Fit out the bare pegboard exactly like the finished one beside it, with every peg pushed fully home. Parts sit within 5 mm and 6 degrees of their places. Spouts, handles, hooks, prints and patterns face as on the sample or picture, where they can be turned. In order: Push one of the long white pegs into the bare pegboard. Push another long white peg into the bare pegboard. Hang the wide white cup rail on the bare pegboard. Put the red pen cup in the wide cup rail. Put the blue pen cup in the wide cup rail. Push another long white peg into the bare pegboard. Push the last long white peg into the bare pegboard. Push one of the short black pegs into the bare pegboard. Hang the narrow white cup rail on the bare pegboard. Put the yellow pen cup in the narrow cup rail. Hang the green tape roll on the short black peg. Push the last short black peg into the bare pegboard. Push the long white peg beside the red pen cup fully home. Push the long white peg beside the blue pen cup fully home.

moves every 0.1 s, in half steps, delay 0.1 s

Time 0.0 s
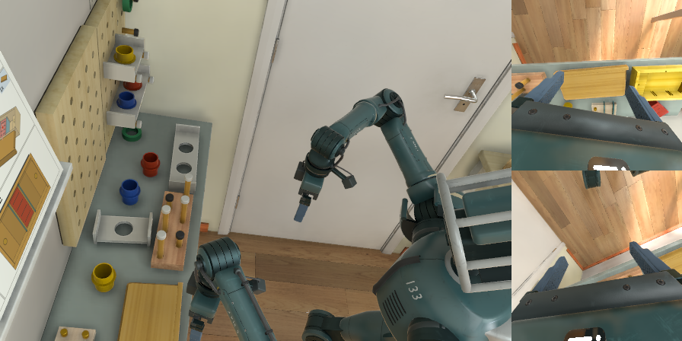C546 R573725437500600500471500404110e623681492 L515729357500600500471500404110e555685294

hold
L497500490
L493500473
L483500446
L476500420
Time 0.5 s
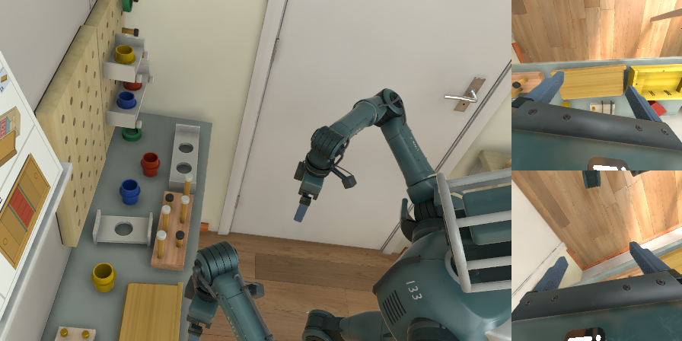C546 R573725437500600500471500404110e623681492 L514729354500600500471500404110e556685292

L472500405
L472500405e524510449
L476500420e520502463
L483500442
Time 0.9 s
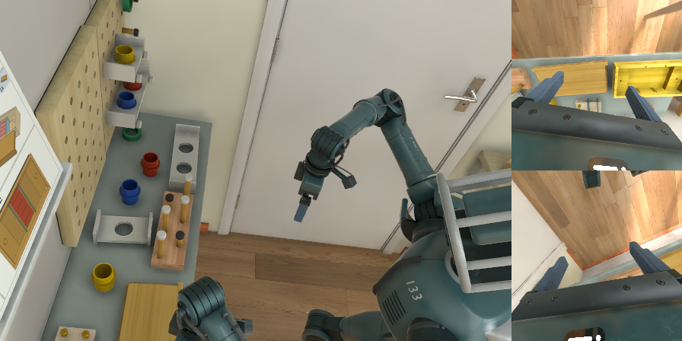C546 R573725437500600500471500404110e623681492 L508729334500600500471500404110e560688282

L490500469
L494500487
hold
hold
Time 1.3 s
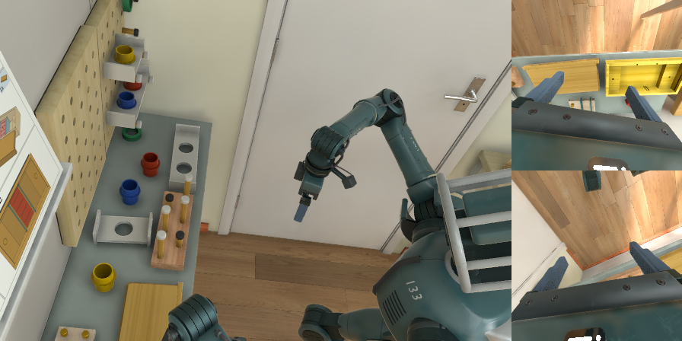C546 R573725437500600500471500404110e623681492 L507729328500600500471500404110e562689279

hold
B504499500
B513497500
B527494500
B541491500
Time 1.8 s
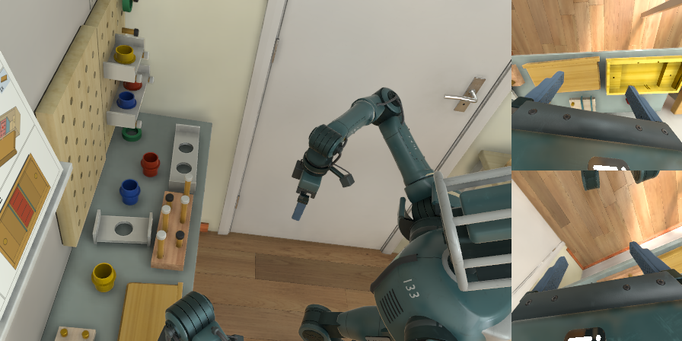C546 R569725440499600500471500404110e619681495 L502729331499600500471500404110e557689281

B552488500
B558486500
B562485500
B561486500
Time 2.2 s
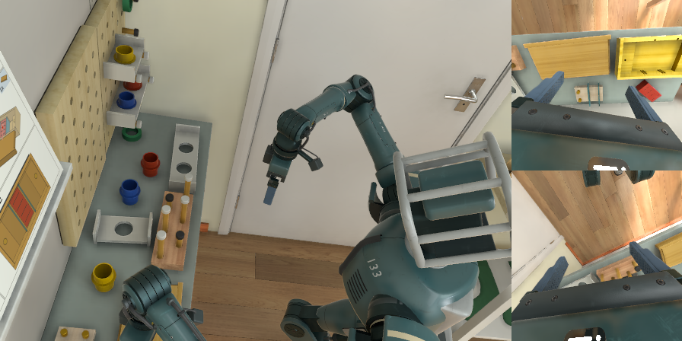C546 R548725452500600500471500404110e598681507 L481729343500600500471500404110e537689293

B559486500
B552488500
B544490500
B531493500
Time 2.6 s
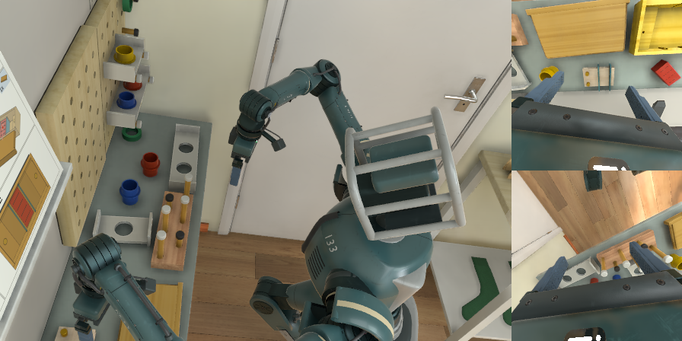C546 R527725463500600500471500404110e578681518 L461729355500600500471499404110e516689305

B517496500
hold
hold
hold
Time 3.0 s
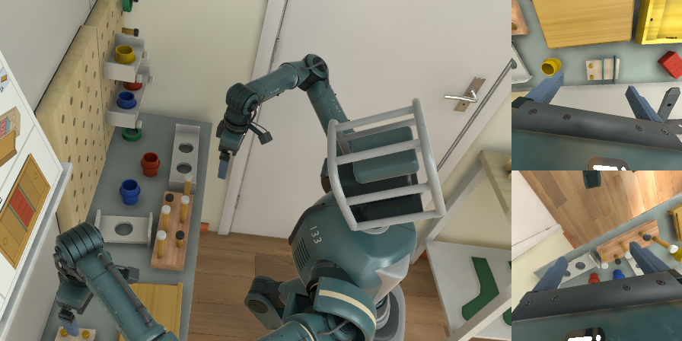C546 R524725465500600500471500404110e574681521 L457729357500600500471500404110e512689307

hold
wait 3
R500500498
R501502490496500498500
R501502476490502497500
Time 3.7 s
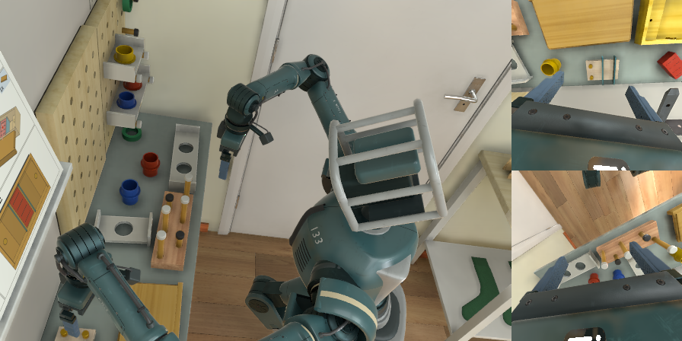C546 R524725465500600500471500404110e574681520 L458729357500600500471500404110e513689307

R502502464481502496500
R502502449475504495500e494502497
R504500437471506491500e491500495
R505496425467506490500e487504495
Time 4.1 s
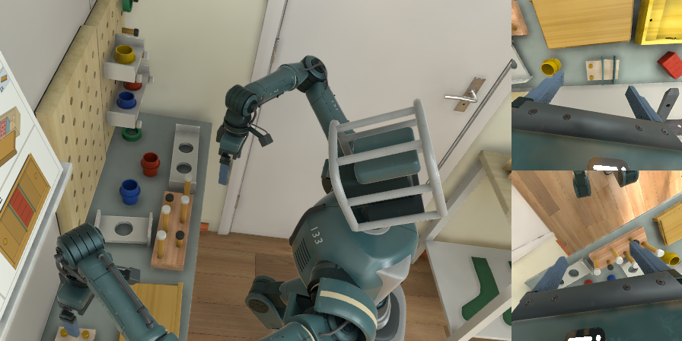C546 R524725456503599486468487406110e572682519 L458729357500600500471500404110e513689307

R506488415458508487500e483508494
R507480405454512483500e481512494
R506470397449518480500e479512490
R503458391445522474500e479514490
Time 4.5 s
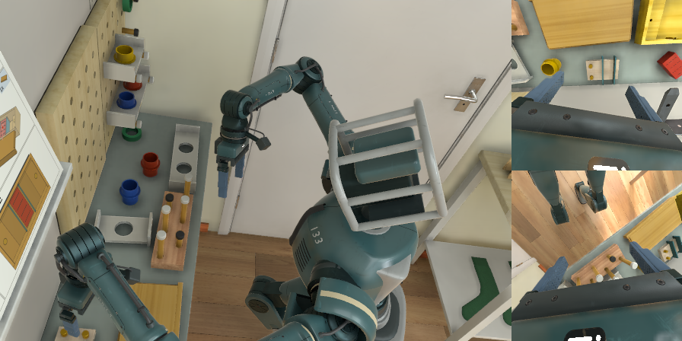C546 R525723441510591461461467414110e569683518 L458729357500600500471500404110e513688307

R499442389440524469500e477516491
R491428392439528465500e474518489
R480418398436534457500e474520489
R467408407436538451500e472524487
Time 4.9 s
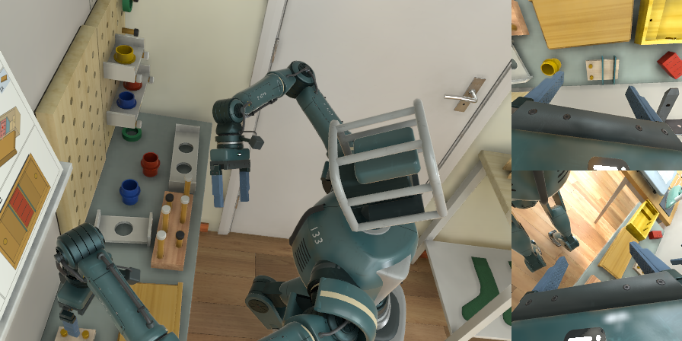C546 R525712418516565426439447441110e564686516 L457729357500600500471500404110e513689307

R450402421437540445500e472524487
R434400435438544437500e472526485
R414408452439548429500e472528483
R398422470442548420500e472528481
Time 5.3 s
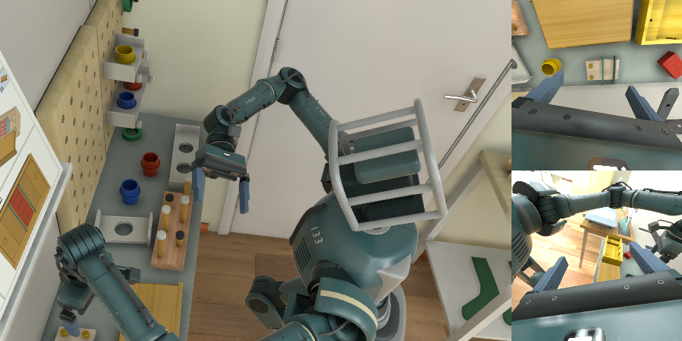C546 R516692401508520402409461485110e558690513 L458729357500600500471500404110e513688307

R381442486443550414500e472532481
R371472499449550409500e471534479
R370506510454548405500e471538477
R371540518459548398500
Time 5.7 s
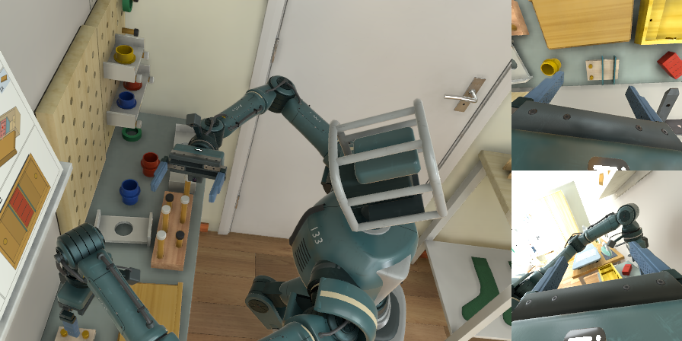C546 R492680397474486405405521523110e552696509 L458729357500600500471500404110e513689307

R386572520470546399500
R402598520478544402500e477532477
R427614517491540410500e477528473
R455624513504534419500e476524471
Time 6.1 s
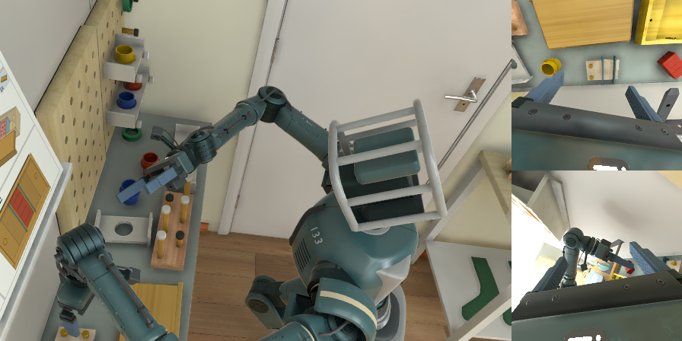C546 R466696401435503424463586535110e546704502 L458729357500600500471500404110e513689307

R481618512518528429500e481510472
R500612514531520438500e480506470
R516600514540510449500e482494470
R528580517545502458500e484486472
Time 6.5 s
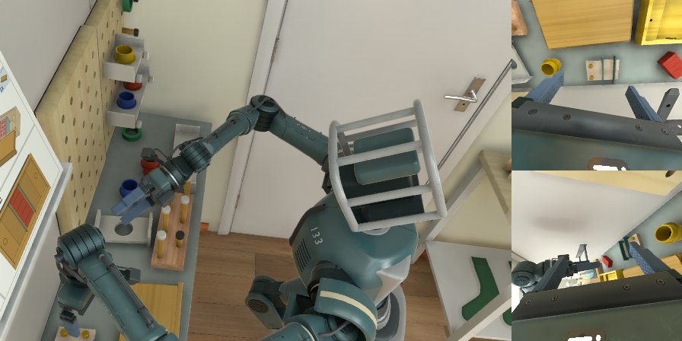C546 R463718403432541439510587548110e543706498 L458729356500600500471500404110e513689307

R539568521548494464500e484486472
R545554525549488468500e487484473
R550542526549482470500e489480473
R552532528547478470500e488480471
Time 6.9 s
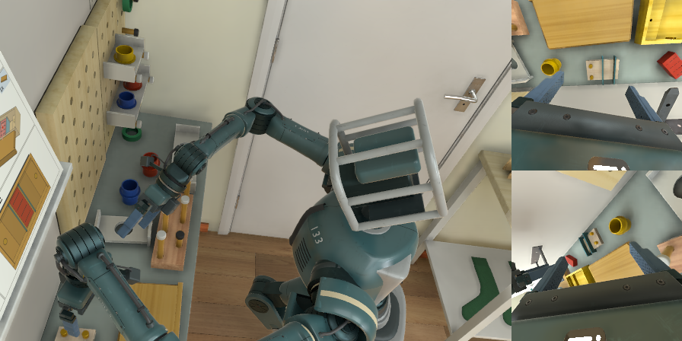C546 R470732407450575457528562573110e540703492 L457729357500600500471500404110e513688307

R552520528541476473500e491484477
R553512526537476475500e491484477
R551508526535476476500
R547502525529476476500
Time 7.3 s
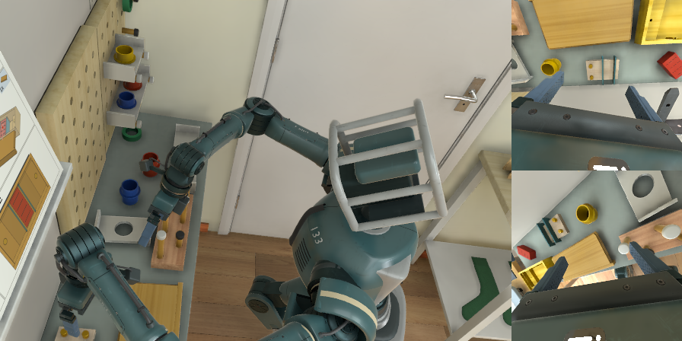C546 R482737413474594478522527594110e537699486 L458729357500600500471500404110e513688307

R543498523525478477500
R539494520522480479500
R532494516518482484500
R528494513514486486500
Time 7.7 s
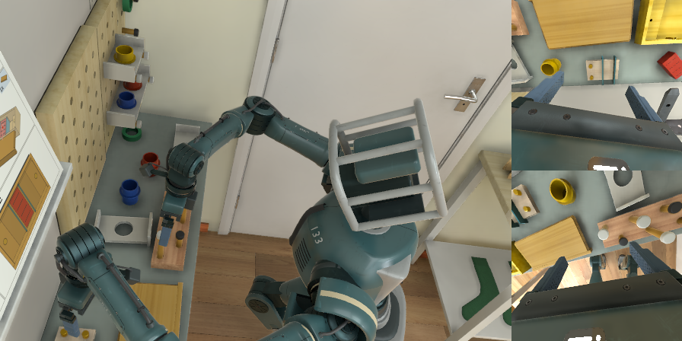C546 R491737417492599493509508599110e537695483 L458729357500600500471500404110e513688307

R521494510511490489500
R515496508507492491500
R509498505e498506496
R502500502502498498500
